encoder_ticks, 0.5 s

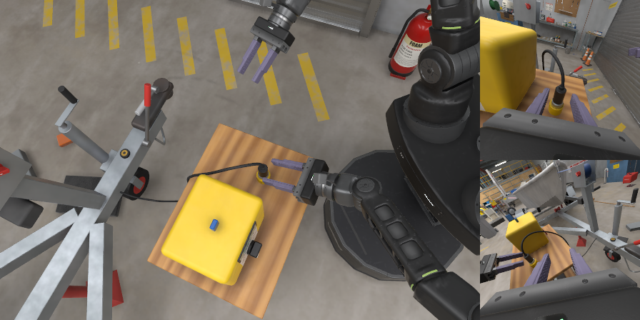R joints 84 10 34 114 59 53 -118, 493 -423 189, 76 44 -47, 43 -89 -14, 46. L joints 23 68 50 124 9 -43 -79, 532 -163 86, 64 -65 -41, -71 -70 0, 50. Torso joints 527. Camera 652 126 963, -5 -38 -92, -93 35 -9
3008,2158,2438,3343,2723,2654,706,46,2305,2818,2616,3457,2152,1560,1155,50,527

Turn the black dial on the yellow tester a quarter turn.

3007,2159,2438,3342,2723,2653,708,46,2513,2788,2690,3568,2106,1631,1264,50,527
